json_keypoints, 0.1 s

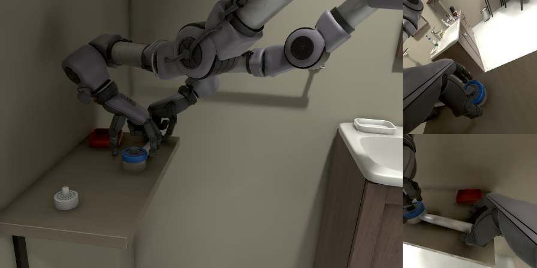R 596 11 19, -26 56 -79, 90 43 0, 36, tips 15 21 124, 23 72 125, 5 72 124, -11 40 66, -27 38 60. L 521 165 45, 0 -1 -100, 71 70 0, 70, tips 15 -4 125, 24 -89 126, 5 -89 125, -11 -40 66, -27 -38 60. Base. Camera -114 748 415, 56 -75 -35, -79 -61 4
{"right": {"points": [627.6, -55.8, 113.5, 571.0, -0.8, 19.0, 621.4, 23.2, 19.2], "thumb": [14.9, 21.3, 124.1], "index": [22.7, 72.1, 125.1], "middle": [5.0, 72.2, 124.2], "ring": [-11.3, 39.6, 66.1], "little": [-27.0, 37.6, 60.0]}, "left": {"points": [520.7, 166.0, 165.4, 552.6, 196.9, 45.2, 488.8, 133.7, 45.5], "thumb": [15.1, -4.4, 124.6], "index": [24.4, -89.4, 125.8], "middle": [5.0, -89.0, 125.2], "ring": [-11.3, -40.3, 66.3], "little": [-27.0, -37.6, 60.0]}, "base": [0.0, 0.0, 0.000]}

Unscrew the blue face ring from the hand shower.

{"right": {"points": [625.3, -57.0, 110.0, 570.8, -0.9, 15.7, 615.9, 20.5, 15.6], "thumb": [14.9, 24.7, 124.1], "index": [22.8, 68.2, 125.1], "middle": [5.0, 69.3, 125.3], "ring": [-11.3, 39.5, 66.1], "little": [-27.0, 37.6, 60.3]}, "left": {"points": [520.3, 164.8, 160.6, 549.5, 191.2, 40.5, 491.3, 137.1, 40.8], "thumb": [15.2, -12.1, 124.5], "index": [24.4, -87.2, 125.8], "middle": [5.0, -81.3, 125.2], "ring": [-11.3, -40.8, 66.0], "little": [-27.0, -37.1, 59.7]}, "base": [-0.1, 0.0, 0.000]}
